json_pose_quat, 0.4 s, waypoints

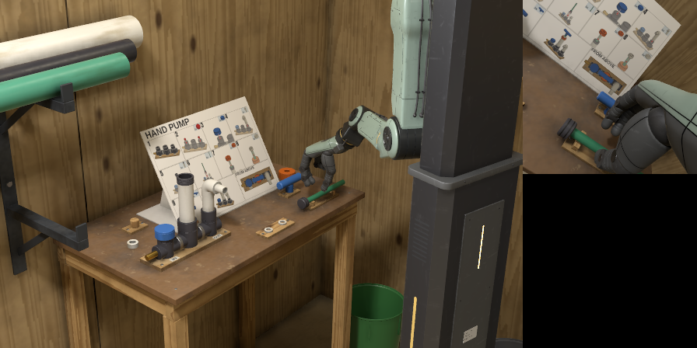R 477 -75 848, 8 2 -100, 97 24 8, 33, tips 19 30 149, 30 82 150, 8 82 150, -13 49 80. Base. Camera -1163 1301 1801, 75 -53 -40, -58 -81 0
{"arm": {"position": [0.477, -0.075, 0.848], "rotation": [0.024, 0.617, 0.786, 0.033], "gripper": 0.033, "thumb": [0.019, 0.030, 0.149], "index": [0.030, 0.082, 0.150], "middle": [0.008, 0.082, 0.150], "ring": [-0.013, 0.049, 0.080]}, "base": [0.000, 0.000, 0.000]}

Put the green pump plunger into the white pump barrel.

{"arm": {"position": [0.480, -0.075, 0.812], "rotation": [0.028, 0.617, 0.786, 0.033]}}
